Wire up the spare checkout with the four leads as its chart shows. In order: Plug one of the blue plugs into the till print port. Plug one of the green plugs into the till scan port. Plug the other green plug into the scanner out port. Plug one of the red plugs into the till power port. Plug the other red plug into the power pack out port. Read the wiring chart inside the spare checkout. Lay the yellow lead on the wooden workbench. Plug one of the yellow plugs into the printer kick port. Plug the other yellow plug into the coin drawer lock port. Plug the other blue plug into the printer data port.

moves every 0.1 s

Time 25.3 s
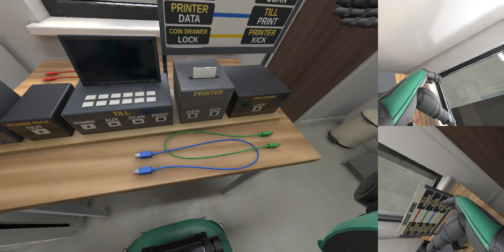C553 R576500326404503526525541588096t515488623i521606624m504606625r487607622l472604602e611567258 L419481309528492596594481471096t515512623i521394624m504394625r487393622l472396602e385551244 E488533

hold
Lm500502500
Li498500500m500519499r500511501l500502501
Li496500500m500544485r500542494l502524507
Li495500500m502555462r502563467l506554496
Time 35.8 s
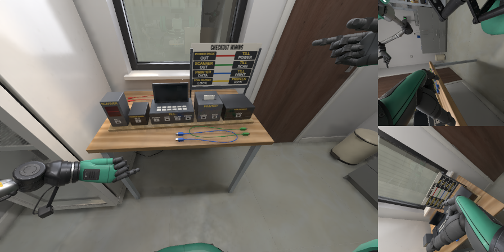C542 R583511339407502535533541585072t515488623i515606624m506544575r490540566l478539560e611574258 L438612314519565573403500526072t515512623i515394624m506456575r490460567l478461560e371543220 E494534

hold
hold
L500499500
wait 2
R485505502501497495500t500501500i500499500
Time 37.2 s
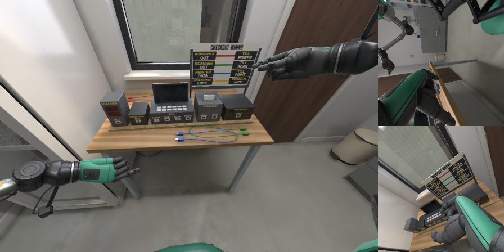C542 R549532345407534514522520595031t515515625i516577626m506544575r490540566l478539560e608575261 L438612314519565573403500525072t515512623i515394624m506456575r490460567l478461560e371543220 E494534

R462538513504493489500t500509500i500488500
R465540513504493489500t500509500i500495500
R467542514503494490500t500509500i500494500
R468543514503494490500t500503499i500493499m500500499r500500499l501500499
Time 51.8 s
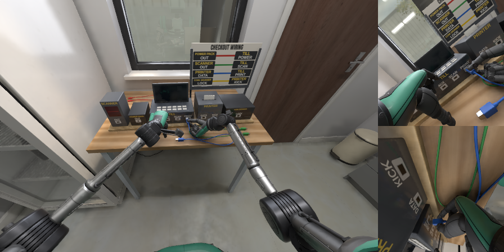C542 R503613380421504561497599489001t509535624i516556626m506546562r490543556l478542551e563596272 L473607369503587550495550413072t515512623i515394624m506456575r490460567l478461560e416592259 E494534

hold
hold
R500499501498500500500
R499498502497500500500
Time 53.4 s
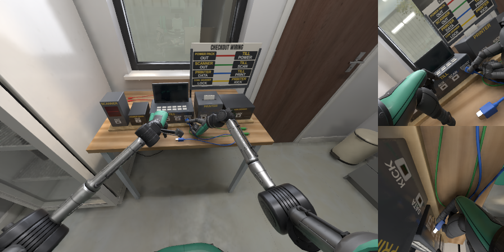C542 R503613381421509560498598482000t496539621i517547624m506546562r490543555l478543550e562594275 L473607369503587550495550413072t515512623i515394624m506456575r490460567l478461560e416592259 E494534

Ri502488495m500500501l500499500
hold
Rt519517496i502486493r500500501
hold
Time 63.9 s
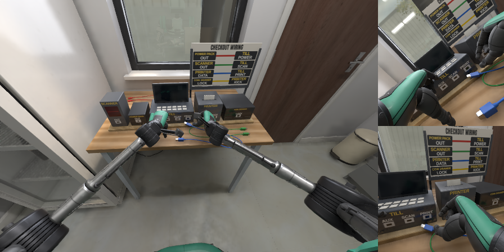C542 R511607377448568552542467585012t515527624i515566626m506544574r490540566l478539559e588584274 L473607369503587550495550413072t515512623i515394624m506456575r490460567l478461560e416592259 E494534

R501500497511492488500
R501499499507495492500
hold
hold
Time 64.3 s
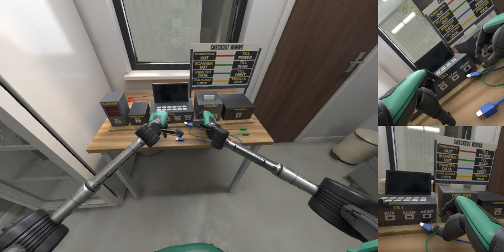C542 R511607377452568555533457584012t515527624i515566626m506544574r490540566l478539559e590584273 L473607369503587550495550413072t515512623i515394624m506456575r490460567l478461560e416592259 E494534

hold
R492505500501501506500t501501500i500499500
R485511501501502512500e485514496
R483515501500502512500t500501500
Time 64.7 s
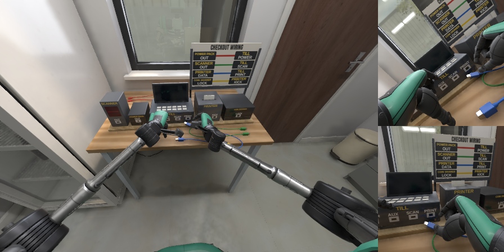C542 R507610377446563556539460583011t515528624i515565626m506544574r490540566l478539559e587587272 L473607369503587550495550413072t515512623i515394624m506456575r490460567l478461560e416592259 E494534

R488512504500501509500
R493510505500501505500
R497508505
R499504504
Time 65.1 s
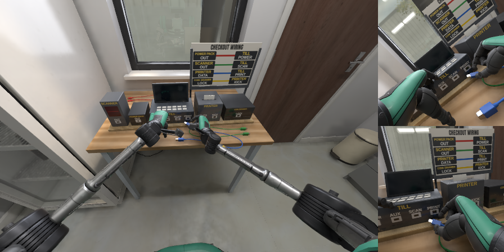C542 R504614379443560556542462582011t515529624i515565626m506544574r490540566l478539559e582590272 L473606369503587550495550413072t515512623i515394624m506456575r490460567l478461560e416592259 E494534

hold
R500500500
hold
hold
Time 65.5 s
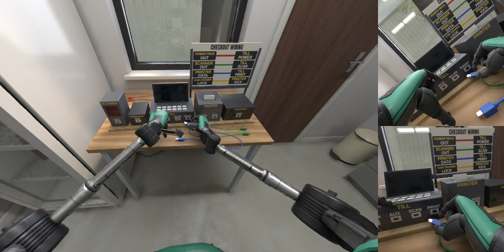C542 R504614379443559557542462582011t515529624i515565626m506544574r490540566l478539559e581590272 L473606369503587550495550413072t515512623i515394624m506456575r490460567l478461560e416592259 E494534

R500503502501499501500
R500507504501498501500
R500510505500497501500
R500509504
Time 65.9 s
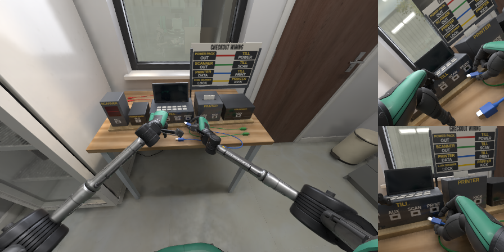C542 R504617381441559555540462583011t515529624i515565626m506544574r490540566l478539559e581591272 L473606369503587550495550413072t515512623i515394624m506456575r490460567l478461560e416592259 E494534

R500506503
hold
hold
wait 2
Rt500502500i500496500
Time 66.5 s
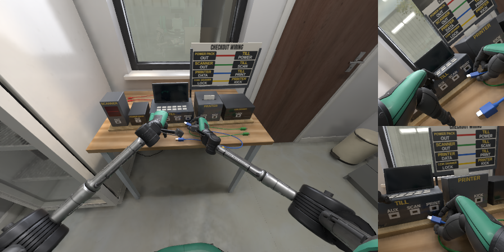C542 R504618381440558555540462584011t515529624i515565626m506544574r490540566l478539559e580591272 L473606369503587550495550413072t515512623i515394624m506456575r490460567l478461560e416592259 E494534

Rt500505500i500493500
hold
Rt500504500i501493499
Rt500500499
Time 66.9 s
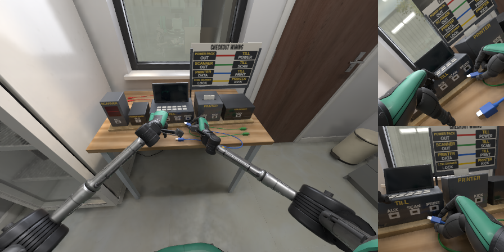C542 R504618381440558555540462584004t515532625i516559626m506544574r490540566l478539559e580591272 L473606369503587550495550413072t515512623i515394624m506456575r490460567l478461560e416592259 E494534

Rt501507498i502491497m500500499l501500499
Rt501514495i502486495m500500497r500500497l501501497
Rt502520494i503483493
Rm500500497r500500497l501500497
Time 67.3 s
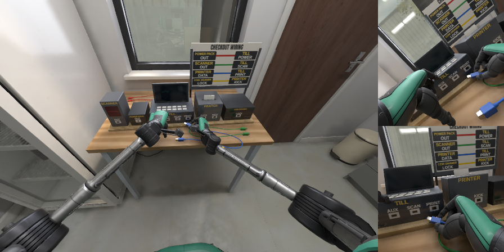C542 R504618381440558555540462584002t515533624i516557625m506544572r490540563l479540557e580591272 L473606369503587550495550413072t515512623i515394624m506456575r490460567l478461560e416592259 E494534

Ri503483493m500500497r500500497l500500498
Rm500500497l500500498
Rm500500497r500500497l500500498
hold
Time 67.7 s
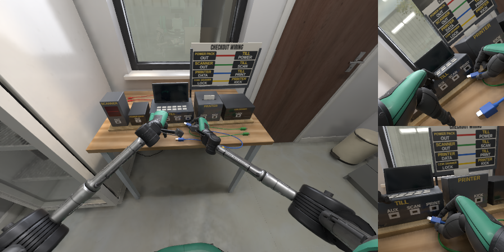C542 R504618381440558555540462584002t515534624i516557625m506544568r490540560l479539554e580591272 L473606369503587550495550413072t515512623i515394624m506456575r490460567l478461560e416592259 E494534

Rm500500497r500501497l500501498
hold
hold
R500499500m500500497r499501498l500501498
hold
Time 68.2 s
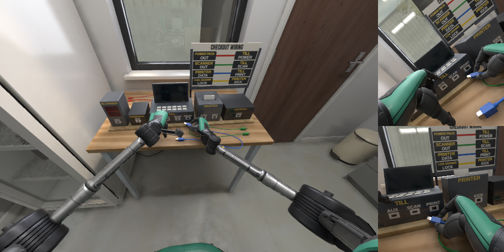C542 R504618381440558555540462584002t515534624i516557625m506544565r490541557l478541552e580591272 L473606369503587550495550413072t515512623i515394624m506456575r490460567l478461560e416592259 E494534

hold
R501492494497501504500
R501487489493502508500
R502486489490504511500
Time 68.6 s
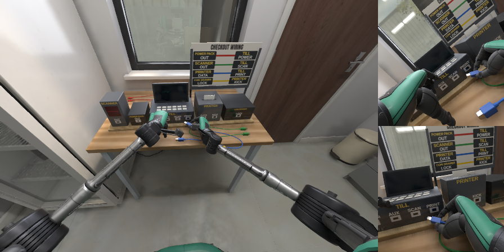C542 R504615379438557554543468584002t515534624i516557625m507544563r490542556l478541551e582591271 L473607369503587550495550413072t515512623i515394624m506456575r490460567l478461560e416592259 E494534

R501491492488505512500e508494502
R500494495487505513500
R500495496486505513500
R501496497486505514500
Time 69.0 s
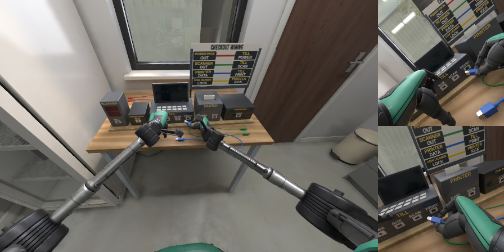C542 R504612377432555549553491584002t515534624i516557625m507544563r490542556l478541551e584589272 L473607369503587550495550413072t515512623i515394624m506456575r490460567l478461560e416592259 E494534

R501496497486505514500
R501496497487505513500
R501496496487505513500
R501496496487505514500
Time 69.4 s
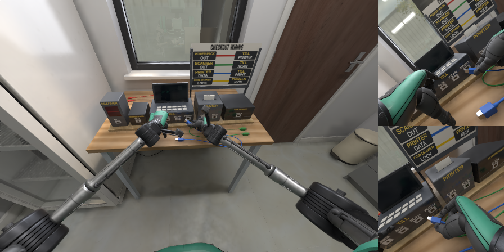C542 R505611375425549544558517580002t515534624i516557625m507544563r490542556l478541551e584589272 L473607369503587550495550413072t515512623i515394624m506456575r490460567l478461560e416592259 E494534

R501496496486505514500t503518493m500501499r500501500
R500495497486505513500e501497503
R500496497486505513500e501497503
R501496497487505513500e501498501
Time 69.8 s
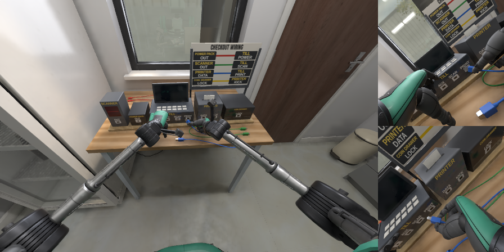C542 R504609374419542541558542570002t515534624i516557625m507545562r490543556l478541551e584588273 L473606369503587550495550413072t515512623i515394624m506456575r490460567l478461560e416592259 E494534

R501497496487505514500
R501497496487505514500
R500498497486506514500
R500500499486506513500
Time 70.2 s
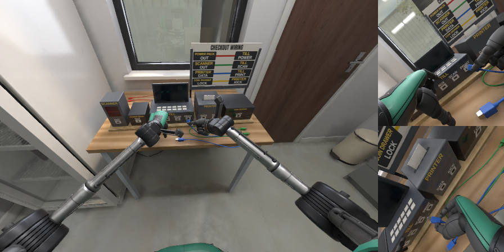C542 R505608372415533541552565556002t515534624i516557625m507545562r490543556l478541551e584589273 L473607369503587550495550413072t515512623i515394624m506456575r490460567l478461560e416592259 E494534

R499502501487505513500
R500503501487505514500
R500503501487505514500
R500503501486505514500
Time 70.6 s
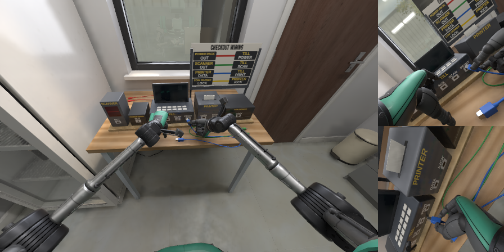C542 R504609373413525542542582539002t515534624i516557625m507545562r490543556l478541551e582590273 L473607369503587550495550413072t515512623i515394624m506456575r490460567l478461560e416592259 E494534

R499502501487505514500t502517494i504481492e496500502
R499503500487505513500
R500502501487505513500
R499503500486505514500
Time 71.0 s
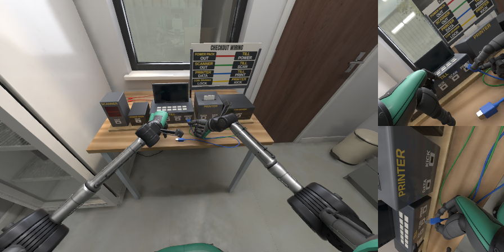C542 R504610373412516545527594520001t513535623i524556625m507545562r490543556l478541551e580590273 L473607369503587550495550413072t515512623i515394624m506456575r490460567l478461560e416592259 E494534

R499503500486505514500
R499503500487505513500
R500503502487505513500
R499506505490504511500
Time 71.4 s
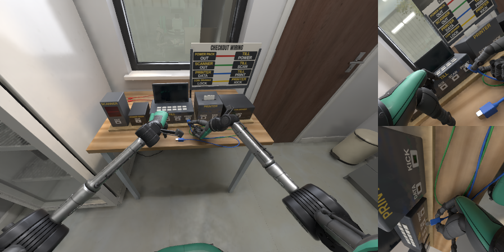C542 R503611373413508549509600500000t512535623i524555625m507545562r490543556l478541551e577592273 L473607369503587550495550413072t515512623i515394624m506456575r490460567l478461560e416592259 E494534

R499508509493503508500
R498506507
R499502503498501501500
hold
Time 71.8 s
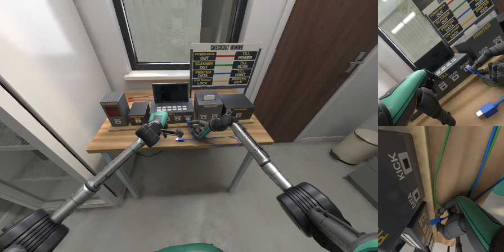C542 R503613376414505551502600493000t512535623i524555625m507545562r490543556l478541551e574592274 L473607369503587549495550413072t515512623i515394624m506456575r490460567l478461560e416592259 E494534

hold
hold
hold
R500499501497501502500
R500499501494503503500
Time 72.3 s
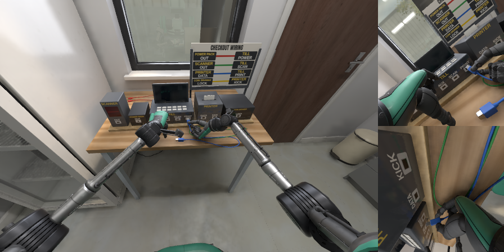C542 R503613376414505551501600492000t512535623i524555625m507545562r490543556l478541551e574592274 L473607369503587550495550413072t515512623i515394624m506456575r490460567l478461560e416592259 E494534

R499499502492504504500
R499500501492504504500
R499500502492504504500
R499500501492504504500
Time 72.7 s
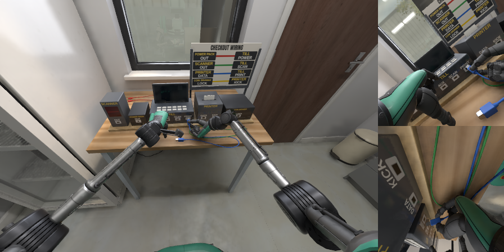C542 R503613377417506555495598481000t512535623i524555625m507545562r490543556l478541551e572591276 L473607369503587550495550413072t515512623i515394624m506456575r490460567l478461560e416592259 E494534

R498500501492503504500
R499500501492503504500
hold
R500499501498501501500
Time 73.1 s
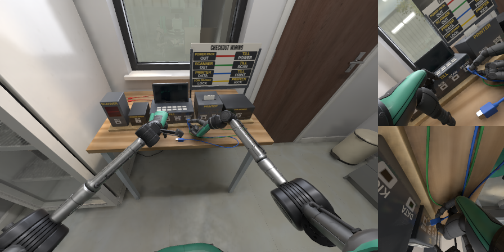C542 R503613378419508558489595472000t512535623i524555625m507545562r490543556l478541551e571591277 L473607369503587550495550413072t515512623i515394624m506456575r490460567l478461560e416592259 E494534

hold
hold
hold
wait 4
Rt505514496i495485494
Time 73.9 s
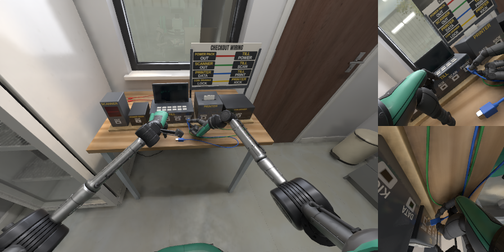C542 R502613378419508558489595472000t512535623i524555625m507545562r490543556l478541551e571591277 L473607369503587550495550413072t515512623i515394624m506456575r490460567l478461560e416592259 E494534

R500500499t505512497i495487495
Rt505511497i496487495
hold
Ri501487495
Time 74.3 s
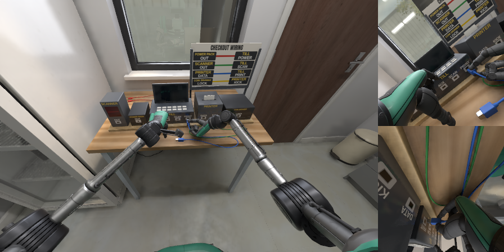C542 R502613378419508558489595472002t513534624i516557626m507545562r490543556l478541551e571591277 L473607369503587550495550413072t515512623i515394624m506456575r490460567l478461560e416592259 E494534

Rt504511497
R500500500i502488496
hold
Rt503511497
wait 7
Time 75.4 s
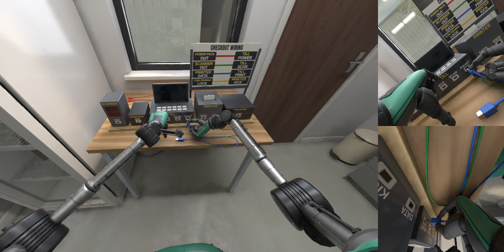C542 R502613378419508558489595472002t513534624i517557626m507545562r490543556l478541551e571591277 L473607369503587550495550413072t515512623i515394624m506456575r490460567l478461560e416592259 E494534

hold
hold
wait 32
R501500501502500499500
R502500501504499498500
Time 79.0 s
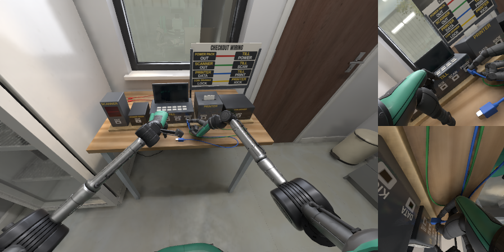C542 R503613378419507558489595472002t513534624i517557626m507545562r490543556l478541551e571591277 L473607369503587550495550413072t515512623i515394624m506456575r490460567l478461560e416592259 E494534

R502500501505499498500
R502499502505499499500
R501499501504499499500
hold
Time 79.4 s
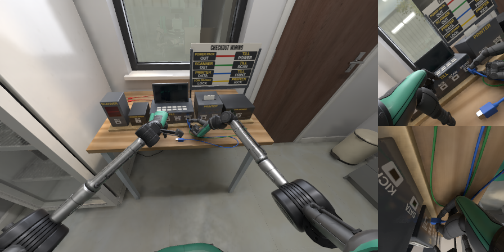C542 R503613378418506557491597478003t513534624i517557626m507545562r490543556l478541551e571591276 L473607369503587550495550413072t515512623i515394624m506456575r490460567l478461560e416592259 E494534

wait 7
R500500500
hold
hold
R499500501501499500500
R499500501503499499500
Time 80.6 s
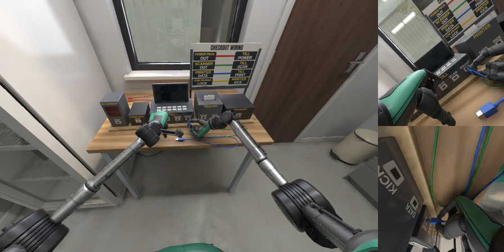C542 R503613378418505557492598480003t513534624i517557626m507545562r490543556l478541551e571591276 L473607369503587550495550413072t515512623i515394624m506456575r490460567l478461560e416592259 E494534

hold
hold
R500499502
R500499503
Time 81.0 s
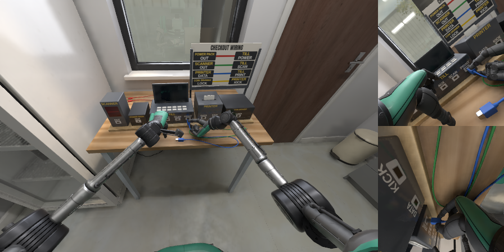C542 R503613379418505557493598481003t513534624i517557626m507545562r490543556l478541551e571591276 L473607369503587550495550413072t515512623i515394624m506456575r490460567l478461560e416592259 E494534

R500499504
R500500504
hold
hold
hold
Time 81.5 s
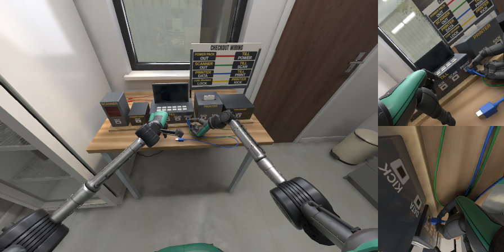C542 R503613380418505556493598481002t513534624i517557626m507545562r490543556l478541551e570591277 L473607369503587550495550413072t515512623i515394624m506456575r490460567l478461560e416592259 E494534

R500500503
R500500504
hold
hold
hold
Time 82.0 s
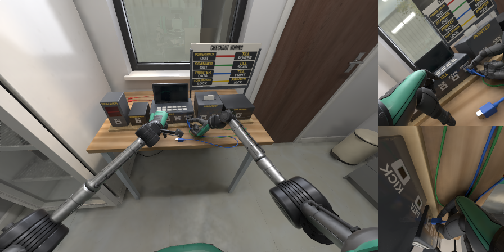C542 R503614381417505556493598481002t512534624i516557626m507545562r490543556l478541551e570590278 L473607369503587550495550413072t515512623i515394624m506456575r490460567l478461560e416592259 E494534

R499498504499500499500t504514496i502483494m500500501
R499498504498500499500t505516495i503481493
R499498504t505517495
Ri503481492
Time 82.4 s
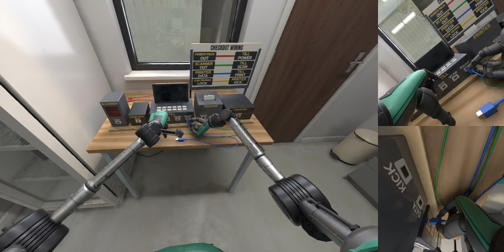C542 R503613381417507556494598479001t512535624i518558626m507545563r490543556l478541551e570589279 L473607369503587550495550413072t515512623i515394624m506456575r490460567l478461560e416592259 E494534

Ri501480492
hold
hold
R499499503499500500500
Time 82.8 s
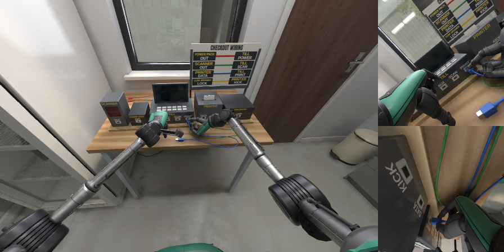C542 R503613381417507556494598479001t512535624i516558626m507545563r490543556l478541551e569589279 L473607369503587550495550413072t515512623i515394624m506456575r490460567l478461560e416592259 E494534

R499499504
hold
hold
R499499505497501500500t506520493i505477490
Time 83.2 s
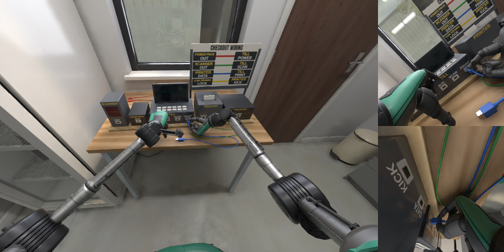C542 R503613382417508556494597478001t511535624i516558626m507545563r490543556l478541551e569589280 L473607369503587550495550413072t515512623i515394624m506456575r490460567l478461560e416592259 E494534

R499498506495501499500t506524491i505473488
Ri506472487
Rt507524491m500500499
hold
R498499504500500500500
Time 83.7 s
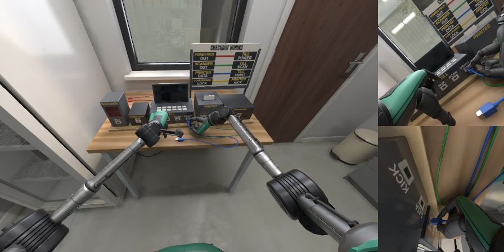C542 R503613382418511556495596474000t510536623i516558626m507545562r490543556l478541551e568588282 L473607369503587550495550413072t515512623i515394624m506456575r490460567l478461560e416592260 E494534

hold
hold
R498498505
R498498507
hold
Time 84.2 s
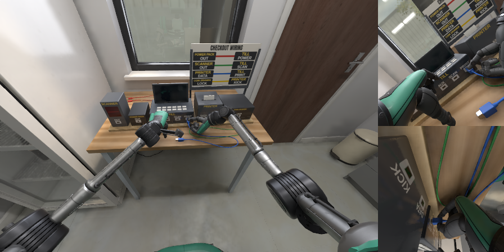C542 R503613383417511555495596473000t509537623i516558626m507545562r490543556l478541551e568587282 L473607369503587550495550413072t515512623i515394624m506456575r490460567l478461560e416592260 E494534

hold
hold
R498497507499501500500t509531486i507464481
R499497508499501501500t510533484i508462479
hold
